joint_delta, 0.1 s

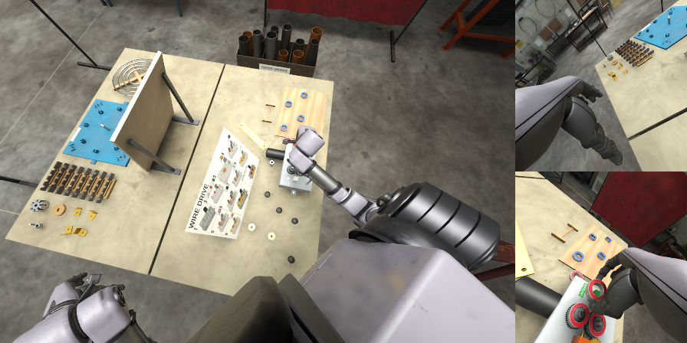R joints -16 19 119 -14 -84 63, 359 -425 131, 0 0 -100, 57 -82 0, 21, tips 15 21 124, 23 71 125, 5 45 63, -12 43 56, -28 40 51. L joints -3 29 140 2 -109 49, 379 394 287, 0 0 -100, -78 -63 0, 96, tips 15 12 123, 26 -105 124, 5 -106 125, -16 -106 122, -40 -102 103. Torso joints 637. Base. Camera 199 -34 842, 24 -21 -95, -66 -75 0

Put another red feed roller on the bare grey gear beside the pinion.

R501499499498500499485t502513498i499488497r500500500l500500500 L500500500501500501500 B499533448
